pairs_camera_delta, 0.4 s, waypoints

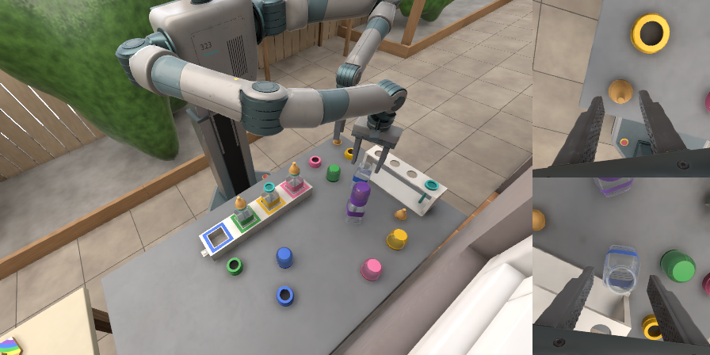R 342 -45 818, 10 64 76, -81 -40 44, 70. L 315 -193 1035, 10 64 76, -50 70 -52, 46. Base. Camera 760, -10 -64 -76

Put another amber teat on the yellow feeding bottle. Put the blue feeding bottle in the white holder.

R: position x=+6 y=+35 z=+41 rotation rx=+0.5 ry=-0.4 rz=-0.4 grip=-22 | L: position x=+5 y=+22 z=+27 rotation rx=+0.1 ry=+0.0 rz=+0.1 grip=-27 | base forward=+0 left=+0 turn_left=+0.0
